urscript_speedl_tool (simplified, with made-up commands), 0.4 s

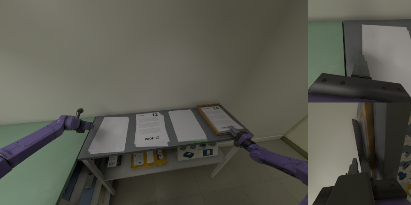R 567 605 499, -18 7 98, 2 100 -7, 13. L -447 579 492, 7 82 57, 99 1 -13, 0. Base. Camera 1510, 0 59 81, 100 0 0

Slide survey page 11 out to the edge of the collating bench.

right: speedl(in_tool([-0.001, 0.001, -0.037, 0.00, 0.00, 0.00]), a=5)
right: rq_move(221)
left: speedl(in_tool([0.000, 0.000, 0.000, 0.00, 0.00, 0.00]), a=5)
left: rq_move(255)
set_base([0.000, 0.000, 0.000])
